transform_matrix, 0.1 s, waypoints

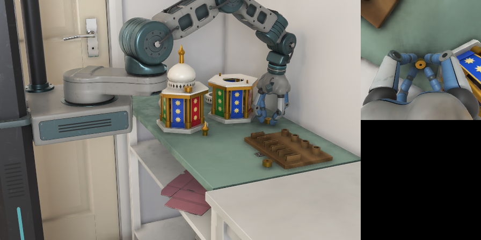R 663 35 784, -5 12 -99, -3 99 12, 33, tips 0 -26 158, 26 0 158, 0 26 157, -25 0 157. Base. Camera -173 -1286 1304, 34 88 -33, 93 -37 -1
matrix: -0.998 -0.034 -0.051 0.663 -0.040 0.992 0.119 0.035 0.046 0.121 -0.992 0.784; gripper: 0.033; thumb: 0.000 -0.026 0.158; index: 0.026 0.000 0.158; middle: 0.000 0.026 0.157; ring: -0.025 0.000 0.157
base: 0.000 0.000 0.000

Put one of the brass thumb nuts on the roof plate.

matrix: -0.998 -0.033 -0.049 0.663 -0.039 0.992 0.119 0.035 0.045 0.121 -0.992 0.780; middle: 0.000 0.026 0.158; ring: -0.026 0.000 0.157
